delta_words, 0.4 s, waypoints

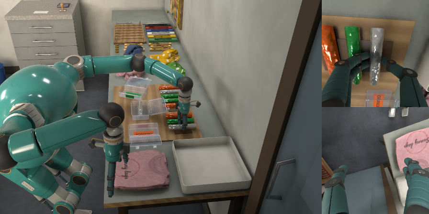R -128 712 679, 0 100 0, 14 0 99, 126, tips 0 -75 146, 12 74 147, -12 74 147. L 129 898 1199, 1 100 -1, 13 -2 -99, 25, tips 0 22 145, 12 -20 147, -12 -20 146. Base. Camera 933, 1 55 83, 100 -2 0

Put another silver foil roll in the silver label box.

R right 0 L left 1 up 18 away 1 tipaway 0 close 17t500491497i500506498m500507498
